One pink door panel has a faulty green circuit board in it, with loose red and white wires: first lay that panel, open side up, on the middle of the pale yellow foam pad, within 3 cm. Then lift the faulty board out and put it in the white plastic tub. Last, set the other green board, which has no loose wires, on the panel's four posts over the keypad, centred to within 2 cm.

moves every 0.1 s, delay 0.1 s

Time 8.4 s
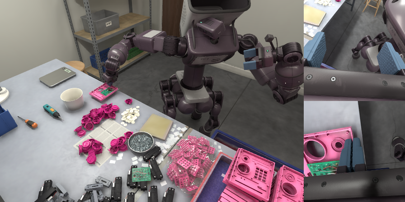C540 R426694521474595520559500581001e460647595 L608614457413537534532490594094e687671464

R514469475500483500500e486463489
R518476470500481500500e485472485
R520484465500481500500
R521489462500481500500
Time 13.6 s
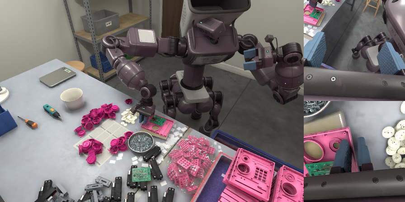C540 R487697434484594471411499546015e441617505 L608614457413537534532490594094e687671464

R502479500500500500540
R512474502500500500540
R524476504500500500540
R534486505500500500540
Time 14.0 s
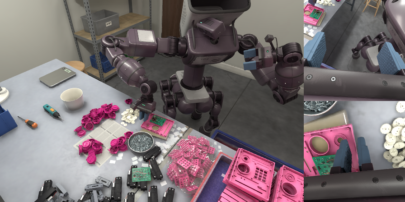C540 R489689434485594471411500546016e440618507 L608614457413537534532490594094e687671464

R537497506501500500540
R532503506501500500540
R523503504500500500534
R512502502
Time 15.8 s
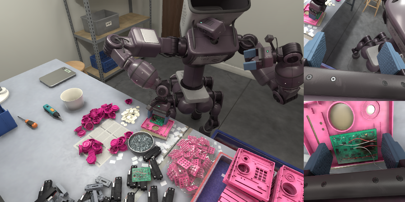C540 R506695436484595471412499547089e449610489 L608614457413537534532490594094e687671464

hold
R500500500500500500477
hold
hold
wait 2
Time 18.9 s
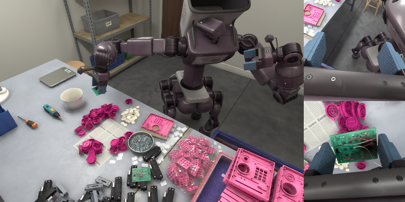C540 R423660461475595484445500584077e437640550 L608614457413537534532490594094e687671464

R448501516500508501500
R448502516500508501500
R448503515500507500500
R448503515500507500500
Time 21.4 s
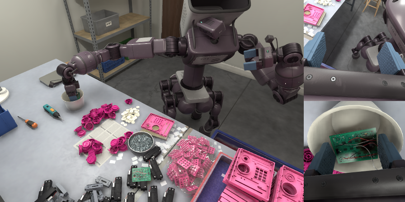C540 R381689475500600500467500594077e436644542 L608615457413537534532490594094e687671464

hold
hold
hold
hold
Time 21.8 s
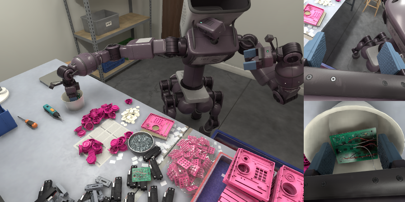C540 R381689475500600501466499594077e436645542 L608614457413537534532490594094e687671464

hold
R500500500500500500510
R500500500500500500503
hold
hold
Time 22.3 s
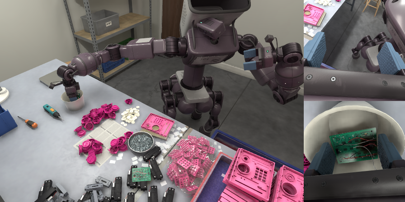C540 R381689475500600501466499594077e436645542 L608614457413537534532490594094e687671464

hold
hold
hold
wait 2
Re501509498
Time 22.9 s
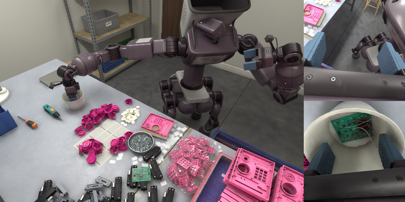C540 R381689475500600501466499594080e436645542 L608614457413537534532490594094e687671464

Re502514497
R499500500e503515497
R500491500e501508496
R501479500
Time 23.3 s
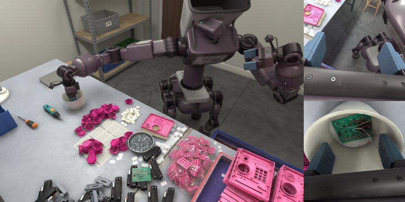C540 R381689475500600500466499594080e437650541 L608614457413537534532490594094e687671464

R504466495500498500500e497480501
R509456489499495501500e496471499
R518458479498491501500e497481493
R527467469498489501500e498491488
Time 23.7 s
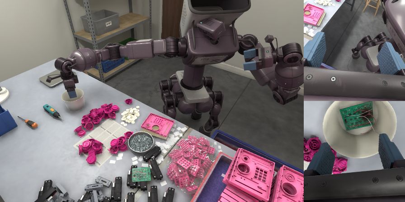C540 R383673472499600499462500592080e436644540 L608614457413537534532490594094e687671464

R533481461497488500500e499498484
R536488456495487499500
R536495458493487498500
R537500456492487498500
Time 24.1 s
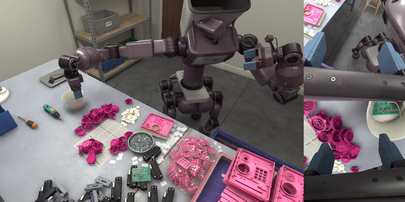C540 R399665454500600492444507583080e435642533 L608614457413537534532490594094e687671464

R538503455491488497500
R538502455490488496500
R537503456490488495500
R537503456490487495500e503508478
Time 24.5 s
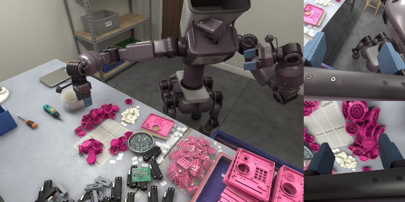C540 R414666437506598481432518571080e436643527 L608614457413537534532490594094e687671464

R538503456491487496500
R538503456492488496500
R538504456494488498500
R537504457496488499500
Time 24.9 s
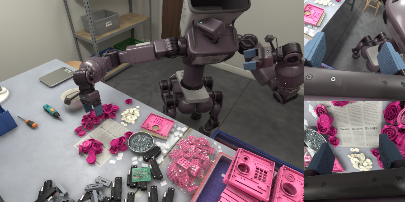C540 R430667419516595472422530555080e437644516 L608614457413537534532490594094e687671464

R536503457497488501500
R536503458498489502500
R531503464499490503500e509478467
R522503473500493504500e509482473
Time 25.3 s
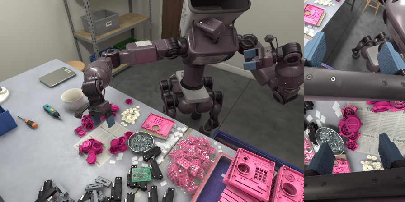C540 R446669402519594472413529540080e440636502 L608614457413537534532490594094e687671464

R516503479500494504500e508485478
R514500482500495503500e508488480
R513503483501495503500
R514503480500495504500e508512479
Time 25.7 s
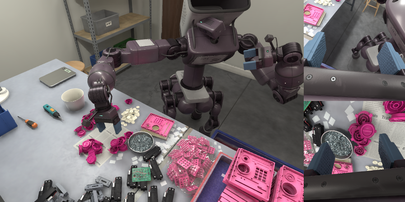C540 R454670392516596475408524531080e444629490 L608614457413537534532490594094e687671464

R515503481500495505500e510524476
R517504479501495505500e513528474
R518503478501494505500e516524471
R522506474501492506500
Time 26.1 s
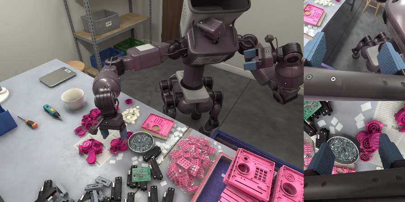C540 R460671384512597477405518525080e448637482 L608614457413537534532490594094e687671464

R526507468501491508500
R531510463501489509500
R533511460501488508500
R534513459500488507500
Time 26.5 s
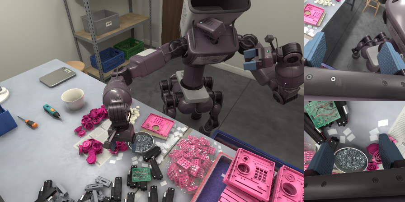C540 R472674370504598480401506510080e459644467 L608614457413537534532490594094e687671464

R533514460500488506500
R528513467499490504500
R521511475499493502500
R511508486499496501500
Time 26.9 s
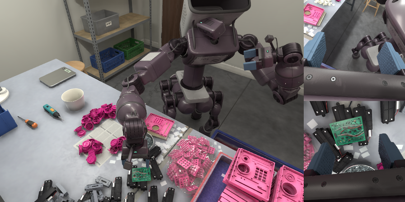C540 R486679355500598480400499495080e475647451 L608614457413537534532490594094e687671464

R505504494499498500500
R500501499
hold
hold
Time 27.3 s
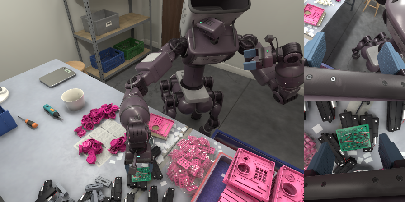C540 R488680353500598479400499492080e480648448 L608614457413537534532490594094e687671464

R500500500
R500503500500500500508
R502512500499500500500
R503523499498499501500
R503528499
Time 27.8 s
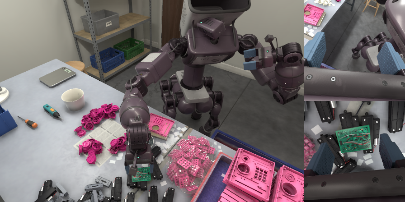C540 R488685353500597478400498491088e479650449 L608614457413537534532490594094e687671464

R503526500
R502520500
R501514500
R500507500
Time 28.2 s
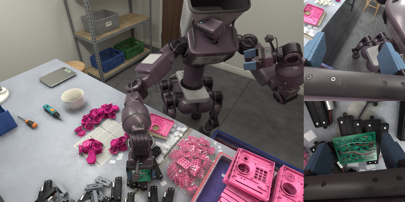C540 R489693353500597477400498491088e480653450 L608614457413537534532490594094e687671464

hold
hold
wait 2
R500500500500500500478
hold
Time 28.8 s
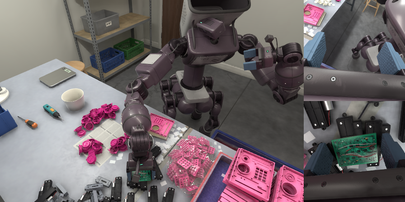C540 R489694353500597477400498491088e480654450 L608614457413537534532490594094e687671464

hold
hold
hold
hold
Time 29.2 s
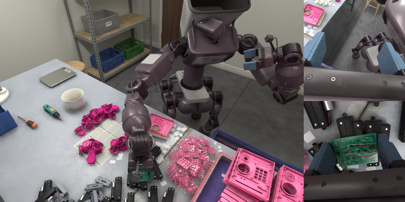C540 R489694353500597477400498491077e480654450 L608614457413537534532490594094e687671464

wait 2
R500488503499501500500
R502476508499503500500
R504467521499506500500
R508469534499508500500e470495524
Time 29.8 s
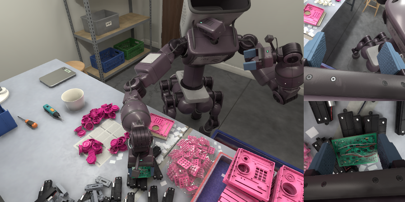C540 R490688355499597476400498494077e477652451 L608614457413537534532490594094e687671464

R509476544498510500500
R511483549498510500500
R512490552498510500500
R512494553498510499500
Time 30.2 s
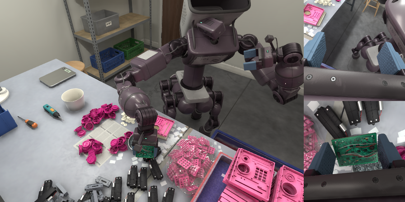C540 R493678374495596473400497508077e463650463 L608614457413537534532490594094e687671464

R512498554499510499500
R513500554499510500500
R513502554499510500500
R512503554498510500500
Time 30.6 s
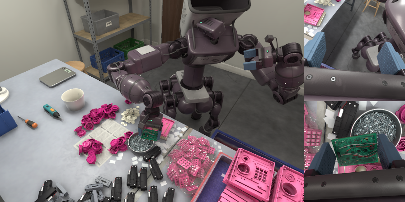C540 R498678397491595471403498523077e451643478 L608614457413537534532490594094e687671464

R511505552498510500500
R511507550498510499500
R511511546499509499500
R510513542499507500500e494494516
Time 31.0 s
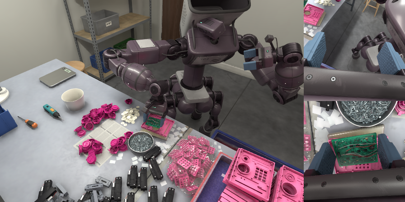C540 R503681421487594469408499538077e444626492 L608614457413537534532490594094e687671464

R508513535499507500500
R505513527499506499500
R504509518500504500500
R502505509500502500500
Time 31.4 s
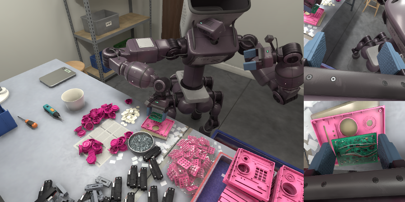C540 R505685432485594469411501545077e442630496 L608614457413537534532490594094e687671464

hold
hold
hold
R502510501500500502500
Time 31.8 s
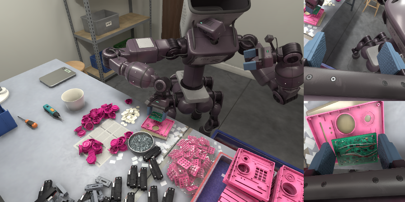C540 R505686433484594469411500546077e442631496 L608614457413537534532490594094e687671464

R504519501500500503500
R503520501
R502516501
R502510503
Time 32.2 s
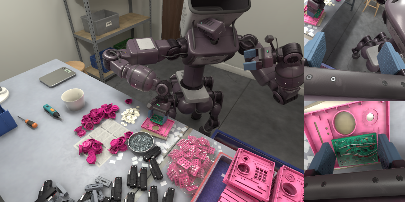C540 R506693434482593469411498546077e443632493 L608614457413537534532490594094e687671464

R502505504500500501500
hold
hold
hold
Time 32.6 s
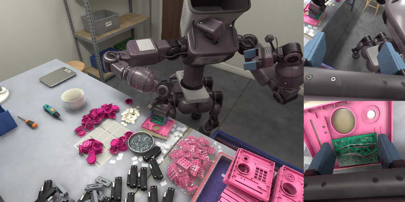C540 R507694435481593469411497546077e443635493 L608614457413537534532490594094e687671464

R500500500500500500510
R500500500500500500508
hold
hold
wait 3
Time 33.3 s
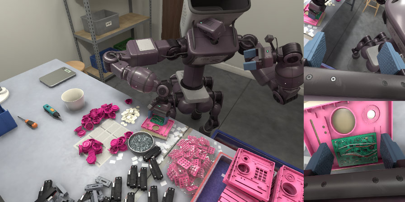C540 R507694435481593469411497546085e443635493 L608614457413537534532490594094e687671464

hold
R501489500500500500509
R500477498
R499465493
R497459488
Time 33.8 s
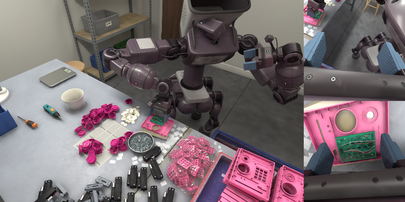C540 R507688434481593469411497546086e443631493 L608614457413537534532490594094e687671464

R496458483e503477499
R495461482e504481497
R496469484e503485497
R497478489e503488498
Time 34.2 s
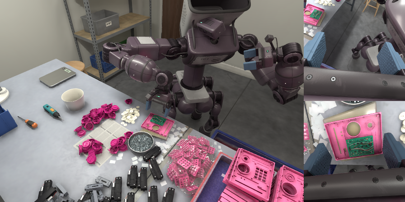C540 R505671427481593469411498546094e444621493 L608614457413537534532490594094e687671464

R499490494
R500496498
hold
hold
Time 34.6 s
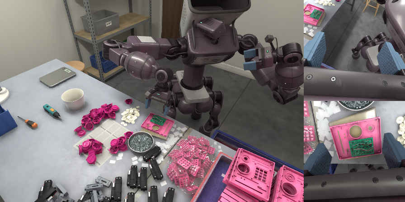C540 R505667425481593469411497546094e445617492 L608614457413537534532490594094e687671464

hold
hold
hold
hold
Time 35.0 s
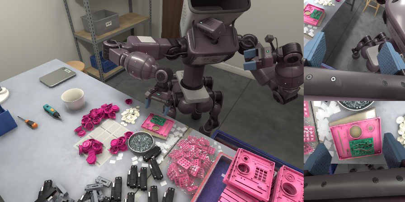C540 R505667425481593469411497546094e445617492 L608614457413537534532490594094e687671464

hold
hold
hold
hold
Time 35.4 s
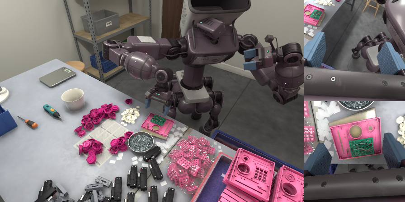C540 R505667425481593469411497546094e445617492 L608614457413537534532490594094e687671464

done
